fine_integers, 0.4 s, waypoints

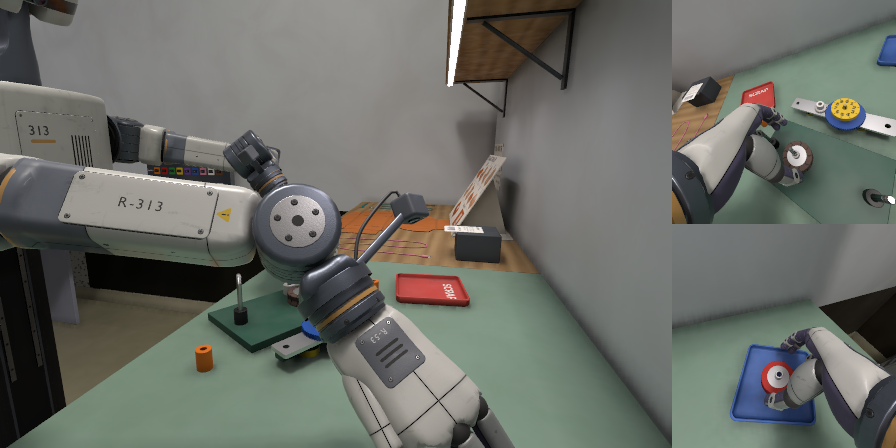R 827 -334 877, 33 26 -91, 61 -79 0, 78, tips 15 0 124, 24 93 126, 6 94 125, -10 41 66, -22 39 60. L 589 35 923, 7 -25 -96, -97 -24 0, 78, tips 15 0 125, 24 -93 126, 6 -93 126, -10 -40 66, -22 -39 59. Base. Camera 781 -603 1121, -20 96 -20, 98 20 0
82717,-33355,87748,-27775,-9538,-6180,7807,1540,21,12434,2406,9295,12569,599,9361,12508,-1009,4054,6597,-2157,3907,5959,58860,3515,92282,23379,-18217,3142,7818,1453,30,12473,2369,-9275,12581,602,-9300,12551,-1020,-4041,6600,-2170,-3925,5947,0,0,0

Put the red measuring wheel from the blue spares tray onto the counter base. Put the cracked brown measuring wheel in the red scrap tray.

82584,-33387,85864,-27778,-9538,-6173,7255,1540,521,12434,2406,8895,12569,599,8861,12508,-1011,4057,6613,-2121,3913,5944,58913,3554,88455,23378,-18216,3140,7415,1453,-270,12473,2369,-8975,12581,602,-8800,12551,-1024,-4054,6527,-2157,-3883,5900,-1,0,0
